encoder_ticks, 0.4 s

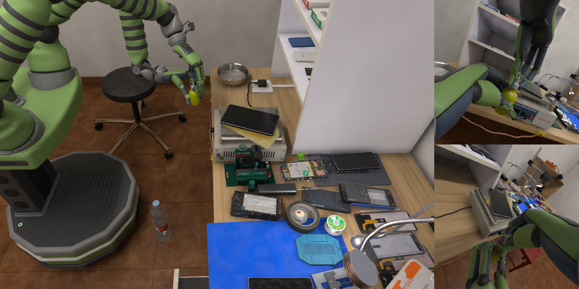R joints -41 51 -9 85 -56 69 114, 652 15 917, 2 -7 -100, 62 -78 7, 11, tips 14 28 147, 23 53 143, 6 57 145. L joints -16 49 -8 128 -7 -72 45, 647 5 862, 51 -74 -45, -86 -40 -32, 37, tips 15 -16 148, 23 -68 145, 6 -69 145. Torso joints 395. Camera 709 -918 1560, 2 70 -72, 100 -3 1
1581,2625,1946,3018,1411,2827,3349,11,14,28,147,23,53,143,6,57,145,1866,2610,1956,3506,1965,1229,2562,37,15,-16,148,23,-68,145,6,-69,145,395

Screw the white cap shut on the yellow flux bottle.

1590,2756,1908,2771,1610,3104,3509,0,17,50,145,21,41,138,6,47,140,1867,2609,1956,3508,1965,1227,2563,22,16,-33,147,22,-53,140,6,-61,141,395
